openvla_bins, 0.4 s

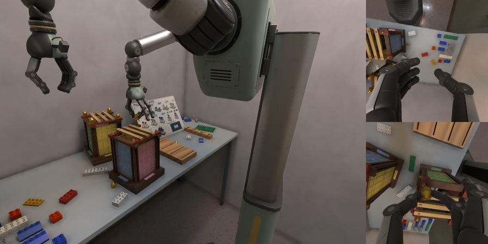R -235 -34 956, 0 95 32, 94 11 -31, 16, tips 0 -19 144, 23 78 145, 0 15 146, -23 78 145. L -384 -104 563, -5 93 35, -57 27 -78, 31, tips 0 25 145, 23 -23 147, 0 -23 147, -23 -24 147. Base. Camera 604, 4 -94 -34

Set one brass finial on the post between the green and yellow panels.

123 135 130 128 130 128 3 128 128 128 128 128 128 128 128 128 128 128 128 128 128 128 128 128 128 61 128 128 128 128 128 128 128 128 128 128 128 128 128 128 128
